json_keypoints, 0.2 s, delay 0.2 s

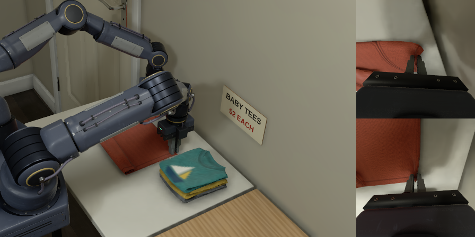R 573 -70 14, 0 0 -100, 100 -3 0, 7. L 640 150 14, 0 0 -100, 85 -53 0, 7. Base. Camera -245 -1150 1152, 49 64 -60, 82 -57 6
{"right": {"points": [573.6, -70.4, 134.4, 559.7, -69.5, 14.4, 587.2, -70.2, 14.4]}, "left": {"points": [639.8, 150.6, 134.2, 651.5, 143.2, 14.2, 628.5, 157.7, 14.1]}, "base": [0.0, 0.0, 0.000]}

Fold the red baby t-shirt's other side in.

{"right": {"points": [569.7, -70.3, 131.5, 557.2, -69.6, 11.6, 581.7, -70.0, 11.5]}, "left": {"points": [636.6, 152.7, 131.3, 646.8, 146.0, 11.3, 626.4, 158.9, 11.3]}, "base": [0.1, 0.0, 0.000]}
